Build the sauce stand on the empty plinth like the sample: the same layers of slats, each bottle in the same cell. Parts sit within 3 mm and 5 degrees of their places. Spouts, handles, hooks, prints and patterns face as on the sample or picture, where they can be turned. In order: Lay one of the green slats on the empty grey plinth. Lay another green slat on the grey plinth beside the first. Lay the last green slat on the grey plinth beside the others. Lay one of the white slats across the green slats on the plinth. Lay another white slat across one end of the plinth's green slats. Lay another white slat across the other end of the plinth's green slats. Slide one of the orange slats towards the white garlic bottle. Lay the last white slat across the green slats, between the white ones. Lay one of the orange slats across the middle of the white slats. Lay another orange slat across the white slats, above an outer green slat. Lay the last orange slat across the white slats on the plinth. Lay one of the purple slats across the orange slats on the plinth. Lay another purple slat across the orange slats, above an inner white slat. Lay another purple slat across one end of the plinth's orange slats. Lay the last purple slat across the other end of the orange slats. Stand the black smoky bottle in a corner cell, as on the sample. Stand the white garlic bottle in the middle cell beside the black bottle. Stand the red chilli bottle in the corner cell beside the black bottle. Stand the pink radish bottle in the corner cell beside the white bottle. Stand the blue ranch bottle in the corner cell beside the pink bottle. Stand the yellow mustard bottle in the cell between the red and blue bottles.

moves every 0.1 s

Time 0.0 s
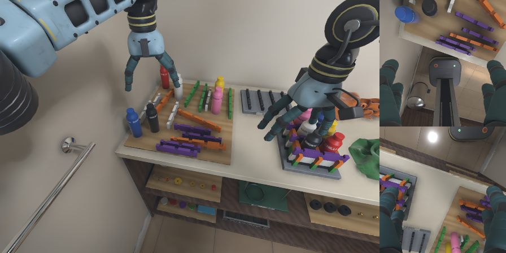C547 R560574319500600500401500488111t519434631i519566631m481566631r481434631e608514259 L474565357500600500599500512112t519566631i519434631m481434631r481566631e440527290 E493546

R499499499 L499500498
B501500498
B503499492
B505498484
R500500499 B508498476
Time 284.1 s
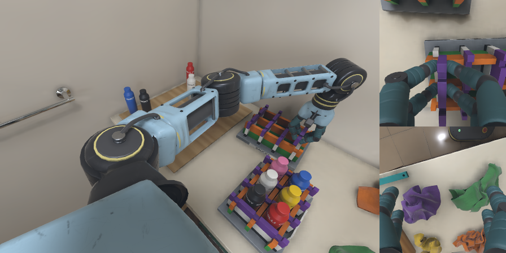C546 R604574204500600500454500589111t519434631i519566631m481566631r481434631e565514138 L595611346499600499430500571005t518510630i519489631m481489630r481510630e519562337 E562545

L509518497501497499500
L502511499
L499505500
hold
hold
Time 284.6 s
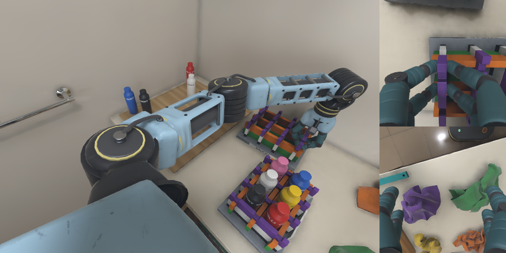C546 R604574204500600500454500589111t519434631i519566631m481566631r481434631e565514137 L598616345499600500428500569005t518510630i519489631m481489630r481510630e522563334 E562545

hold
L498501499499500499500
L496503499498501498500
L496506499498501497500
L497507500
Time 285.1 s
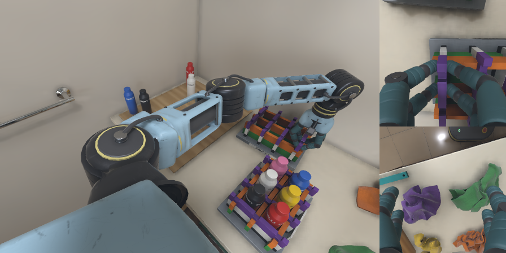C546 R604574204500600500454500589111t519434631i519566631m481566631r481434631e565514138 L597617345501600499428502570005t518510630i519489631m481489630r481510630e520564335 E562545

L498509500499501498500
L498510500i500544462m500541464
L498510499t500473484
L499509499
hold
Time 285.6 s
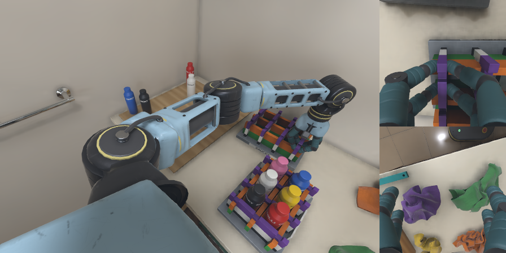C546 R604574204500600500454500589111t519434631i519566631m481566631r481434631e565514138 L597621345503600498429503570005t518510630i519489631m481489630r481510630e519566336 E562545

L499503500
hold
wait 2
Lt500485493i500526485m500525486r500477487
Lt499500500i500500501m500499500r500499500
Lt500502500i500498500m500498500r500502500
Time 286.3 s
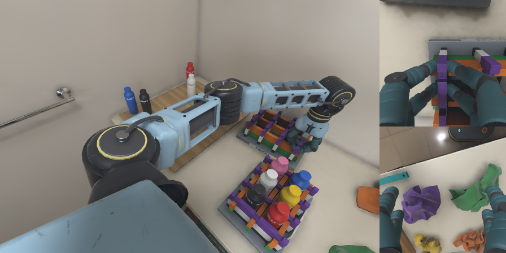C546 R604574204500600500454500589111t519434631i519566631m481566631r481434631e566514138 L597622345503600498429503570006t518511631i519488631m481488630r481511630e520567336 E562545

Lt500504500i500496500m500496500r500504500
Lt500511500i500490499m500490500r500511500
Lt500518500i500484499m500484500r500517500
Li500488499m500488500r500512500
Lt500510500i500494500m500494500r500507500
